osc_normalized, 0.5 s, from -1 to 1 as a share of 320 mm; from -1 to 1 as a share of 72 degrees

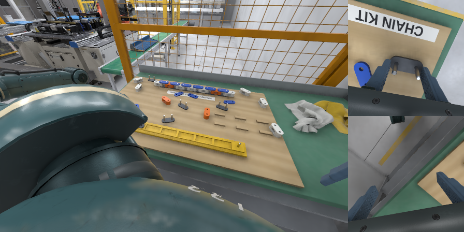R 394 -134 178, 0 0 -100, 0 100 0, 110. L 80 629 35, 0 0 -100, -59 81 0, 56. Base. Head 50 44. Camera 82 63 458, 46 55 -69, 77 -64 0

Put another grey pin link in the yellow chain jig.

[0.000, 0.000, 0.000, 0.000, 0.000, 0.000, -1.00, -0.001, 0.000, -0.002, 0.000, 0.000, 0.000, 0.71, 0.000, 0.000, 0.000, 0.000, 0.000]
